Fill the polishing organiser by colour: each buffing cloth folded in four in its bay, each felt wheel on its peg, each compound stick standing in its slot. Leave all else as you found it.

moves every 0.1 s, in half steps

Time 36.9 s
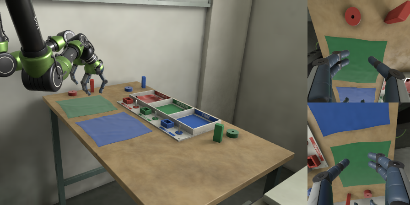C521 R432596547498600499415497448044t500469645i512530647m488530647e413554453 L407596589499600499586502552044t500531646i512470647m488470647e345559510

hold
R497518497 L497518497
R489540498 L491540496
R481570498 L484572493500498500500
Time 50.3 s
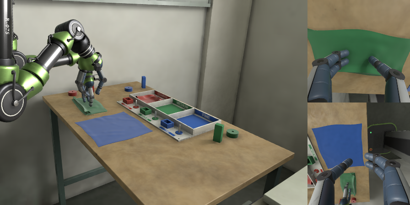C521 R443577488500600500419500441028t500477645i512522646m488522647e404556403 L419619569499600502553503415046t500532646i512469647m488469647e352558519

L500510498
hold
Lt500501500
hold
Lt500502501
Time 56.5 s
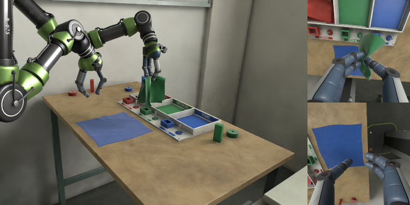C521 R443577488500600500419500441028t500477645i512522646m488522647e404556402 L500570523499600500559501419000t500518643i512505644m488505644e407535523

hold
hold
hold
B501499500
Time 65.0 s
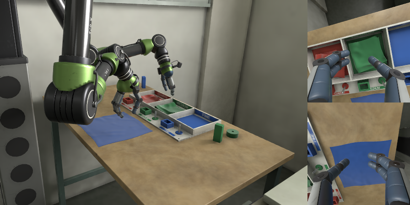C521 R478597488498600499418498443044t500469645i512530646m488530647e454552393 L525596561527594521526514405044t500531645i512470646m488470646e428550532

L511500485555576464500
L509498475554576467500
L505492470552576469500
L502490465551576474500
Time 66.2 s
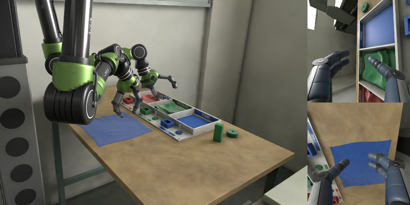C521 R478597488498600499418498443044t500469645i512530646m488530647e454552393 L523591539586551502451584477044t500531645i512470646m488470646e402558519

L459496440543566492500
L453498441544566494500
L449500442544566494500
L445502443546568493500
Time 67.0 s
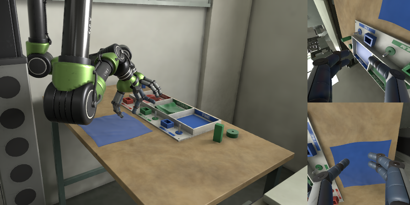C521 R478597488498600499418498443044t500469645i512530646m488530647e454552393 L504592520574556463471576558044t500531645i512470646m488470646e385558515

L419512463548570503500
L415514471548572505500
L412514475550574505500
L408514485551574508500
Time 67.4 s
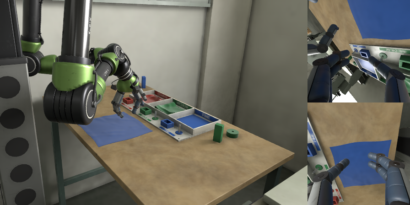C521 R478597488498600499418498443044t500469645i512530646m488530647e454552393 L489595515554570454501554584044t500531645i512470646m488470646e375557514

L404514494554574510500
L402510504556576511500
L401508515557578513500
L403504525559578515500
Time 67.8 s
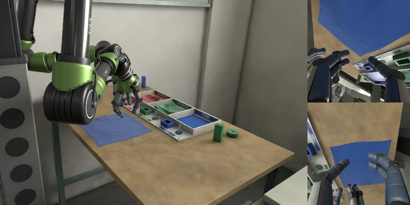C521 R478597488498600499418498443044t500469645i512530646m488530647e454552393 L472597516529587461538527589044t500531645i512470646m488470646e365554513

L405502535559578517500
L407498542560576521500
L413494547557574524500
L426492544548562522500
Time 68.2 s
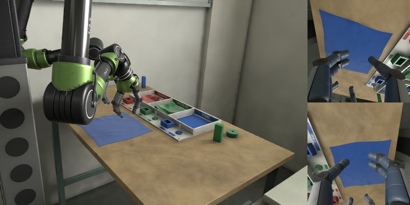C521 R478597488498600499418498443044t500469645i512530646m488530647e454552393 L456597524506599486572505569044t500531645i512470646m488470646e355551514

L444492534535548518500
L466496520521528511500
L486500510510514506500
hold
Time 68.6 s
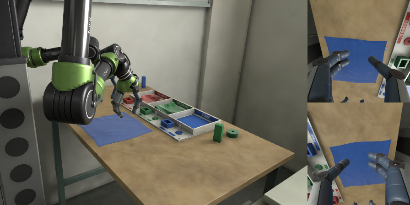C521 R478597488498600499418498443044t500469645i512530646m488530647e454552393 L450597528499600498582502557044t500531645i512470646m488470646e351549514

hold
hold
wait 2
R496518499 L493518497500498500500
R491540498 L488540495
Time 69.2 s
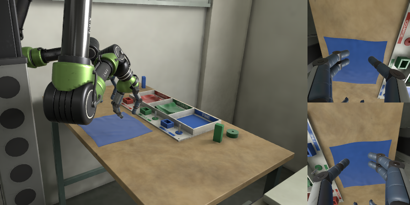C521 R477598488498600499418498443044t500469645i512530646m488530647e454552393 L450598528498600498582502557044t500531645i512470646m488470646e351549514

R489572496498498500500 L484570493500496500500
R489592496498496500500 L484592492500496500500
R493596497 L488596493500496500500
R496586499 L493586496
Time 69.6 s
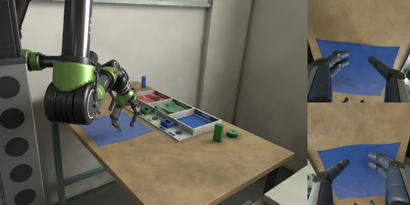C521 R476611487498600498418497442044t500469645i512530646m488530647e454552393 L448611527498600499581503558044t500531645i512470646m488470646e349548515

R498564500 L498564499
R498544499 L498544500
R500524498 L500524500
R500510498
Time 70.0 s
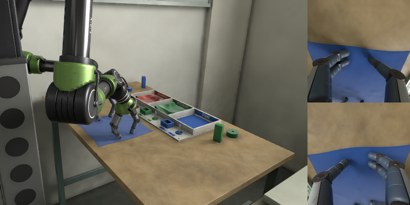C521 R476620487498600498419498442044t500469645i512530646m488530647e455552393 L447620527499600499581502559043t500531645i512470646m488470646e349548515

hold
Lt500501501
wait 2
Rt500504500i500495500m500495500 Lt500496501i500504500m500505500
hold
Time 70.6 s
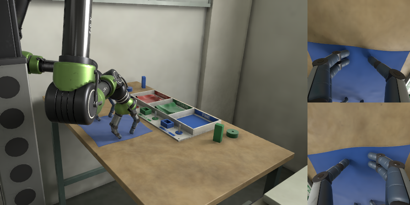C521 R476620487499600499419498442043t500469645i512529646m488529646e455552393 L447620527499600499581501559042t500530645i512470646m488471646e349548515

Li500504500
Rt500504500i500496500m500495500 Lt500496500i500504500m500505500
Ri500496500m500495500 Lt500496500i500504500m500504500
Rt500499500i500496500 Lt500496500i500504500m500504500
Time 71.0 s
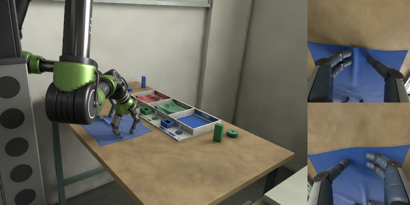C521 R476620488499600499419498442036t500471645i512524646m488524646e455552393 L448620527499600499581501559034t500527645i512475646m488477646e349548515

Ri500496500m500495500 Lt500501500i500504500m500504500
Ri500496500m500496500 Li500504500m500504500
Ri500496500m500496500 Li500504500m500504500
Ri500496500m500496500 Li500504501m500504501
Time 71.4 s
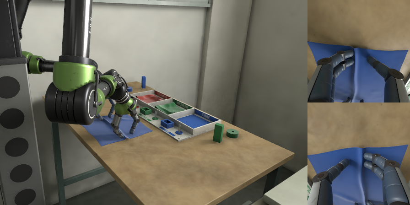C521 R476620487499600499419498442033t500469645i512520646m488519646e455552393 L448620527499600499581501558030t500528645i512479646m488481646e349548515

Rt500499501i500496501m500496501 Lt500501501i500504501m500504501
Ri500496501m500496501 Li500504500m500505500
Ri500496500m500496500 Lt500501501i500505500m500506500
Ri500495500m500495500 Li500505500m500506500
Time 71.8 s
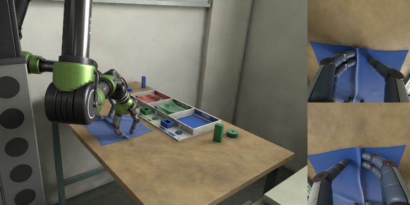C521 R475620487498600499419498442030t500469645i512516647m488515647e455552393 L447620527499600499581501558026t500528645i512484646m488486647e349548515

Ri500495500m500495500 Li500505500m500505500
Ri500495500m500495500 Li500505500m500505500
Ri500495500m500495500 Li500505500m500505500
Ri500495500m500495500 Li500504500m500505500
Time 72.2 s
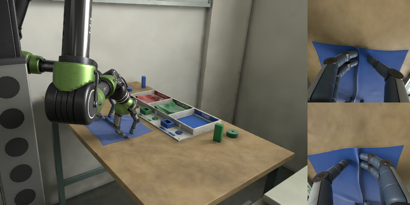C521 R476620487499600499419498442024t500469645i512510647m488510647e455552393 L447620527499600499581501558020t500528645i512489646m488492647e349548515

Ri500495500m500495500 Li500504500m500505500
Ri500495500m500495500 Li500504500m500505500
Ri500495500m500495500 Li500504500m500505500
Ri500495500m500495500 Li500504500
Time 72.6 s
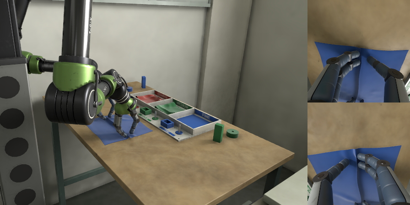C521 R476620487499600499419498442018t500469645i512505646m488504646e455552393 L447620527499600499581501558015t500528645i512494646m488498647e349548515

Ri500495500m500496500 Li500504500
Rt500511498i500494497m500494497 Li500504500
Rt500522494i500487493m500487493 Lt500496499i500502499m500503498
Rt500530489i500483489m500482489 Lt500485496i500509495m500511494
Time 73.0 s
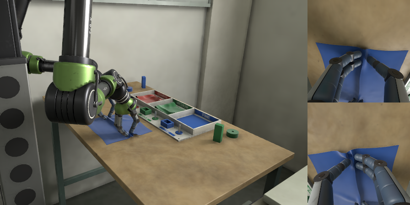C521 R476620487499600499419498442010t500472645i512499645m488499645e455552393 L448620527499600499581501558012t500528645i512498646m488500646e349548515

Ri500485491m500484491 Lt500476491i500515491m500518490
Rt500520492i500486493m500485492 Lt500476490i500517490m500517490
Lt500481492i500514493
R500500498 L496500501
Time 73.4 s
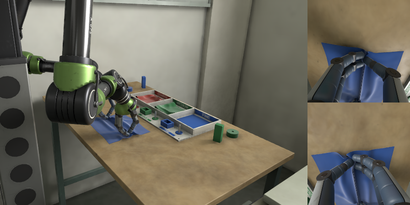C521 R476620487498600498419498442000t500481643i512494643m488495643e455552393 L448620527499600499581502558000t500518642i512504643m488506643e349548515

R500490502t500520491 L500490500
R503470505t500521491i500487492 L504470501t500481492
R511444512 L514446505
R519422518 L524422513i500513492
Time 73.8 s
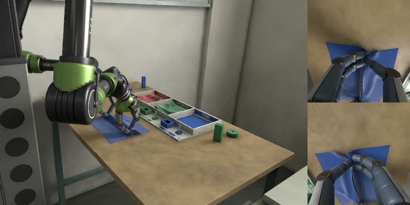C521 R476616488498600498419497442000t500481643i512494643m488495644e454552394 L448616527498600499581502558000t500518642i512505643m488506643e349548515

R531408526 L534408521
R542400531 L544400529
R555406541 L557406540
R567418550 L569418549
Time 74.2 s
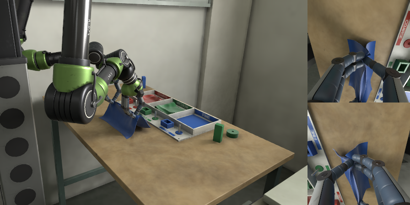C521 R483600493498600498419497442000t500481643i512494643m488495644e452554400 L455600532498600498581502559000t500518642i512505643m488506643e356551512

R572438553 L572436553
R569456549 L567456550
R551474535 L550474538
R529486520 L527486520
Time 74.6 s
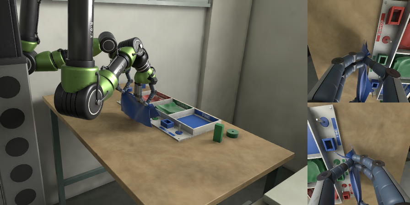C521 R494591502497600498419497442000t500481643i512494643m488495644e453558414 L467591540498600498581503558000t500518642i512505643m488506643e372556512

hold
L500498498502500500500
hold
hold
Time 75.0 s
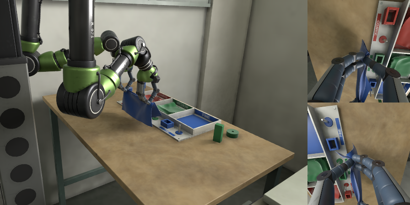C521 R496591502498600498419497442000t500481643i512494643m488495644e453558416 L468591541498600499581502558000t500518642i512505643m488506643e374557512

L500500500
hold
hold
hold
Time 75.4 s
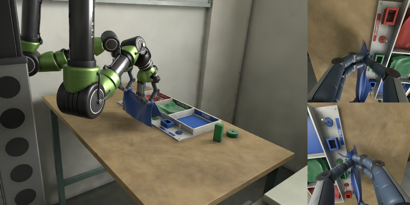C521 R496591503498600498419497442000t500481643i512494643m488495644e453558416 L468591541498600499581502558000t500518642i512505643m488506643e374557512

hold
hold
hold
hold
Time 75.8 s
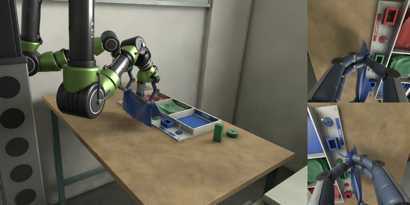C521 R496591503498600498419497442000t500481643i512494643m488495644e453558416 L468591541498600499581502558000t500518642i512505643m488506643e374557512

hold
hold
hold
hold
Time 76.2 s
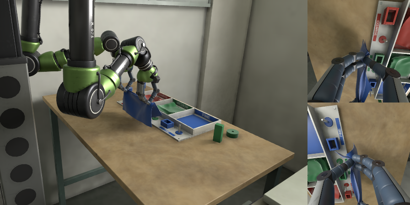C521 R496591503498600498419497442000t500481643i512494643m488495644e453558416 L468591541498600499581502558000t500518642i512505643m488506643e374557512

R490518492 L490518492
R480538484 L480538484
R463556474 L463556474
R451562464 L451562464
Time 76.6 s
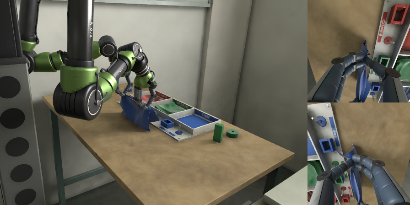C521 R492597500498600498419497442000t500481643i512494643m488495644e452557412 L465597538498600499581502558000t500518642i512505643m488506643e369556511

R440564456 L440566456
R435566452 L436566453
R435564452 L433564452
R435564452 L434562454
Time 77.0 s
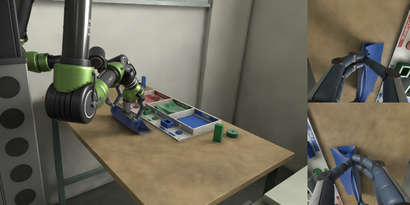C521 R481608492498600498419497442000t500481643i512494643m488495644e452554400 L454609531498600499581502558000t500518642i512505643m488506643e356551512

R438558453 L436556455
R442548454 L441548458
R449536459 L446538463
R459526464 L454526470
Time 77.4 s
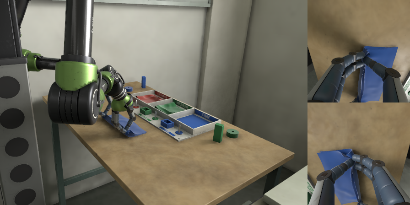C521 R472617485498600498419498442000t500481643i512494643m488495644e457551391 L444617524498600499581502558000t500518642i512505643m488506643e347547519

R472516478 L469516481
L484508492498500500500
L495502497
R500500498
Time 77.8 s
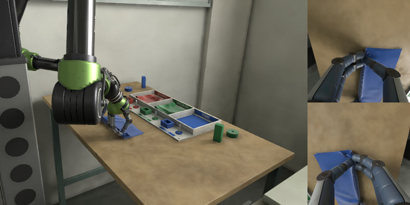C521 R469618483498600498419497442000t500481643i512494643m488495644e459550388 L441618522498600499581502558000t500518642i512505643m488506643e344545522

hold
hold
R498496499t500518493i500491494m500490494 L498498499t500483493i500510494m500510494
R495492497t500506498i500509501m500508500 L495494497t500492498i500495500m500495500
R495484495t500492502i500526503m500527503 L495488495t500502502i500479503m500480503
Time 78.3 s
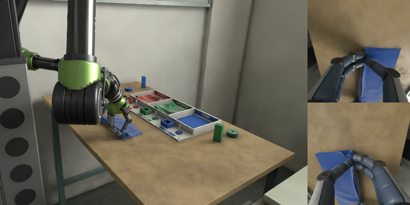C521 R469617482498600498419497442000t500483642i512497643m488498643e460550388 L440617522498600498581503558000t500516642i512502643m488503643e343545522

R495470495t500486503i500531504m500533503 L495478495t500506503i500479503m500474503
R494438499502504501500t500484503i500527502m500529502 L498452499t500509504i500476503m500474503
R490410509508510506500t500491501i500519501m500517501 L497424505500496500500t500505502i500487501m500485501
R476412528521530518500t500497500 L499404531502482500500m500494501
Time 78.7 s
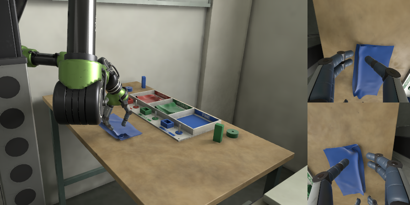C521 R467606483496600501417497445044t500468645i512528646m488529646e460549387 L440609522498600498580502559028t500523646i512478646m488478646e342544523

R464434548532552531500i500505500 L500400562502466500500
R455458562539568544500 L501410592502450500500m500501500
R454472568541574550500 L502424606504442499500
R461476571539576551500 L500444597504448499500
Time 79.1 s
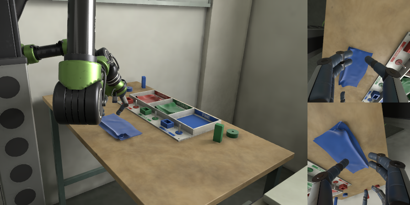C521 R459599494478593529404484478046t500468645i512531646m488531647e460550388 L440594537500600499561501580028t500523646i512478646m488478647e344545509

R469476571537576551500 L499460576504458499500
R482474570533576552500 L499478548502474500500
R489472566530574550500
R498470562528574549500
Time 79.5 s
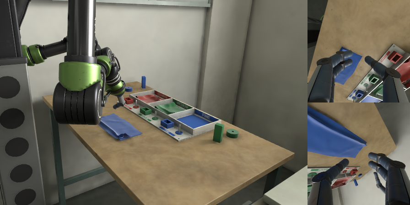C521 R456594507472577557411456515046t500468645i512531646m488531647e459551391 L440590545500600500548500588028t500523646i512478646m488478647e351548502

R504470559526574549500
R510472553524572548500
R517474547521572546500
R524476542519570545500
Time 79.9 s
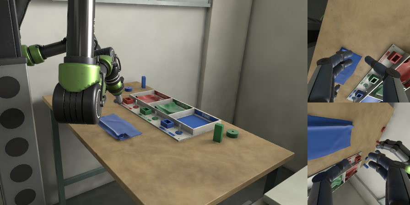C521 R458589516482560578440431540046t500468645i512531646m488531647e458553394 L440590545500600500548500588028t500523646i512478646m488478647e351548503

R527478537517568545500
R530480532517568545500
R531484528515566546500
R534488521512566544500
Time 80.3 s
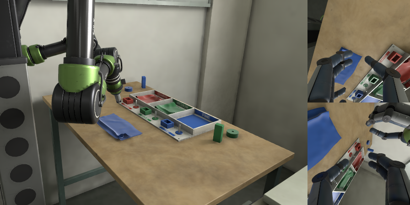C521 R464586522500550587479415549046t500468645i512531646m488531647e457553396 L440590545500600500548500588028t500523646i512478646m488478647e351548503

R535490516511564545500
R536494512508566543500
R535498508506566544500
R533502502506566544500
